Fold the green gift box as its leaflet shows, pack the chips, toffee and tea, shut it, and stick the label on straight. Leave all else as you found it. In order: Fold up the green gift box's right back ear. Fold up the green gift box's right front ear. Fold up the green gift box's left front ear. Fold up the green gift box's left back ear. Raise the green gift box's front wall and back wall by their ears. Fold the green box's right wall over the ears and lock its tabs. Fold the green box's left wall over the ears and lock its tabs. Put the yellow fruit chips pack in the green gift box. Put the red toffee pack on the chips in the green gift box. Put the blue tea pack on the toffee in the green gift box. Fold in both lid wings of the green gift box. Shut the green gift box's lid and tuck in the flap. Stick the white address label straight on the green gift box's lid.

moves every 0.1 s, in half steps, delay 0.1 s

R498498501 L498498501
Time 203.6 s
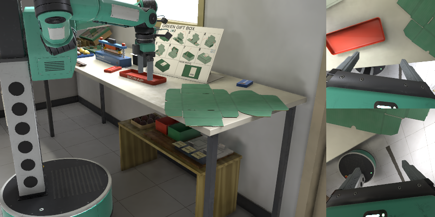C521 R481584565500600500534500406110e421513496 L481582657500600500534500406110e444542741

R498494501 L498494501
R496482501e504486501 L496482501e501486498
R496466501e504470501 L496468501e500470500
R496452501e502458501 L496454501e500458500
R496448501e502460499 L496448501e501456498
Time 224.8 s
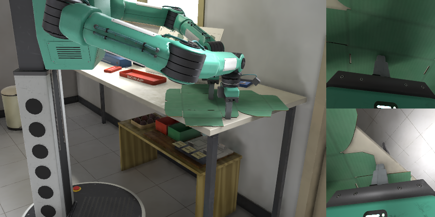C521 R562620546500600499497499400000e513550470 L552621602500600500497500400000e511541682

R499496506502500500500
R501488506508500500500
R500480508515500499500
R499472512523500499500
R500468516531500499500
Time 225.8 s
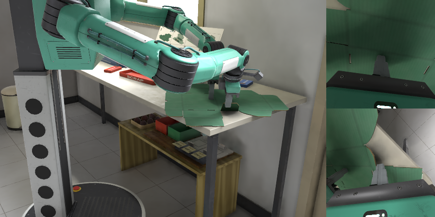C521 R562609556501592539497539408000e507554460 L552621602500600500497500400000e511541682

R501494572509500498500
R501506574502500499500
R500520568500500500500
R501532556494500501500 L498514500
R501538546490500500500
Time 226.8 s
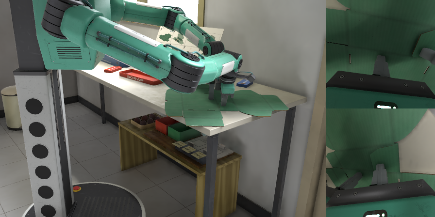C521 R562617578502593537498537407000e513559479 L552621602500600500497500400000e511541682

hold
R479490493
R457476481
R434466468
R420466456 L496510499
R412482446502500500500 L490494500
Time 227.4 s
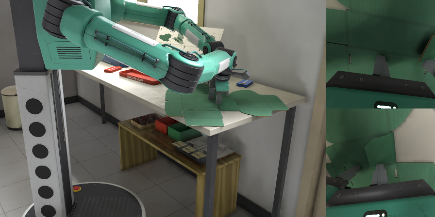C521 R552612574502593537498537407000e510556468 L552621602500600500497500400000e511541682

R410498439504500501500 L475476500e498484510
R407506434 L442474500e491482520
R407506434504500501500 L409484501
R406510436 L396496504
R410512437504500501500 L402500505
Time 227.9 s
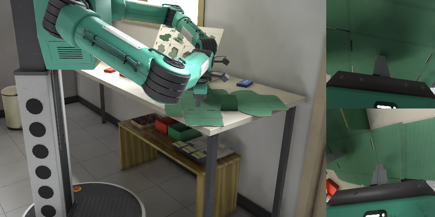C521 R529613557502592540497540408000e495557446 L539618602500600500497500400000e508539688

R420512441 L425508503
R428514448 L448514502
R450522469502498500500 L473522500e498510500
R469534491 L490528500e501512494
R486538505 L498520501e501510496
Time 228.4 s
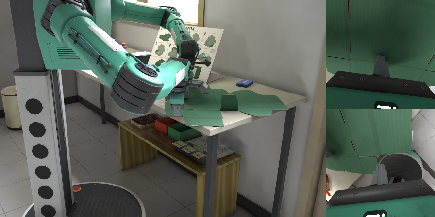C521 R511617545502591542498542409000e482558435 L524621603500600500497500400000e506541691

R495536511 Le500506498
R502522509
hold
hold
hold
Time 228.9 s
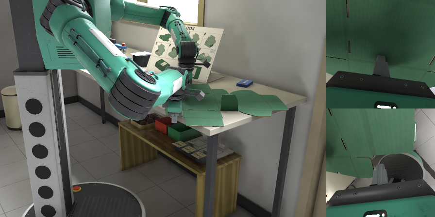C521 R510623547501591542498542409000e482561436 L524621603500600500497500400000e506541691

hold
hold
R500500502
R501500502
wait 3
R496500509
R494502515
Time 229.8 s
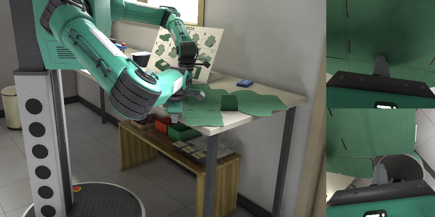C521 R511624548502591542498542409000e483561437 L524621603500600500497500400000e506541691

R496498516
R500492508
R501482506
R501476506
R500468508
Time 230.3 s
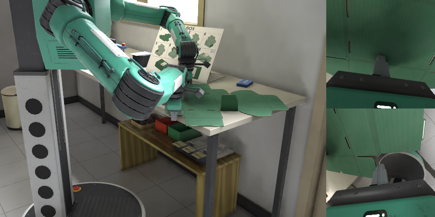C521 R510621549501591542498542409000e484561438 L524621603500600500497500400000e506541691

R501462515
R501456523
R502454533e532486522
R501462546
R501470554
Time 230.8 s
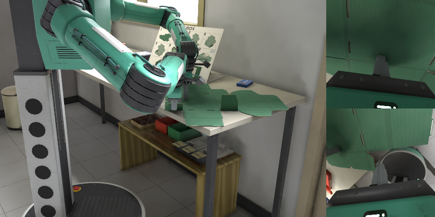C521 R510611556502591542498542409000e491558442 L524621603500600500497500400000e506541691

R503482564
R507492572
R509508572
R508522568
R507532557496500501500
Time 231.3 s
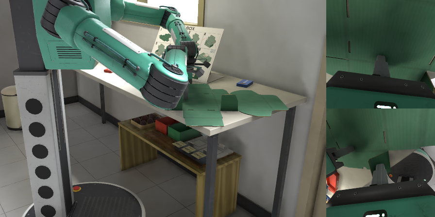C521 R512611573501591542498542409000e501563458 L524621603500600500497500400000e506541691

R507536547490500500500
R505534532
R500526516
R499514506500502500500
hold
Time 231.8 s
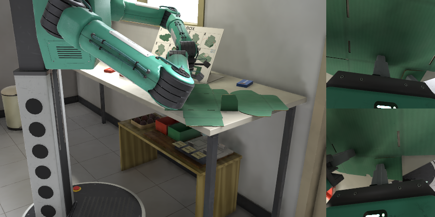C521 R513617580502593537498538407000e505566468 L524621603500600500497500400000e506541691

hold
R515496496
R534486486 L500512502
R557474477498500500500 L499492504
R563466478494500501500 L497474514
